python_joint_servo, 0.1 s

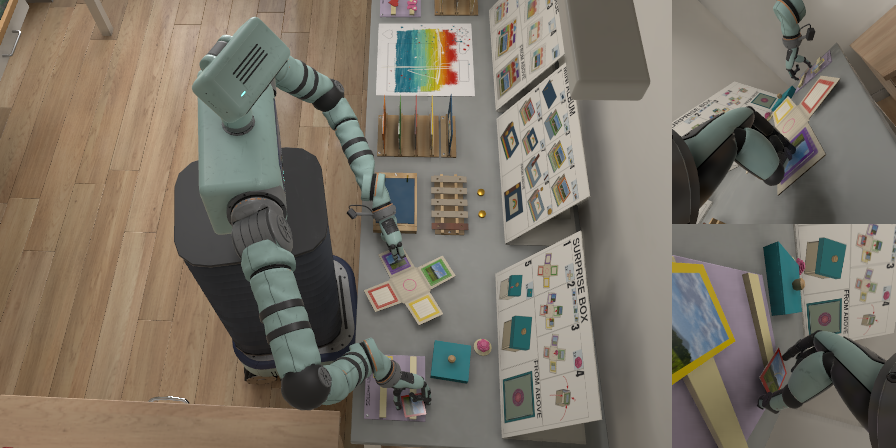R joints 24 86 -81 111 6 -63 102, 313 -509 20, 2 -53 -85, 100 3 0, 39, tips 13 4 105, 13 74 105, 5 37 62. L joints 35 20 -74 90 32 -21 17, 333 -119 12, 13 -39 -91, -29 86 -41, 0, tips 18 -37 68, 15 -40 104, 5 -37 62. Torso joints 332. Base. Camera 182 -855 1603, 0 48 -88, 99 -11 -6
right.servo_j([0.421, 1.504, -1.409, 1.942, 0.101, -1.094, 1.788])
right.gripper.move(0.039)
right.move_thumb(0.013, 0.004, 0.105)
right.move_index(0.013, 0.074, 0.105)
right.move_middle(0.005, 0.037, 0.062)
left.servo_j([0.612, 0.357, -1.290, 1.563, 0.555, -0.361, 0.291])
left.gripper.move(0.000)
left.move_thumb(0.018, -0.037, 0.068)
left.move_index(0.015, -0.040, 0.104)
left.move_middle(0.005, -0.037, 0.062)
torso.move(0.332)
base.move(0.000, 0.000, 0.000)

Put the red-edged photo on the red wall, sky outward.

right.servo_j([0.418, 1.498, -1.409, 1.936, 0.097, -1.094, 1.789])
left.servo_j([0.614, 0.353, -1.295, 1.548, 0.555, -0.351, 0.286])
left.move_index(0.015, -0.041, 0.104)
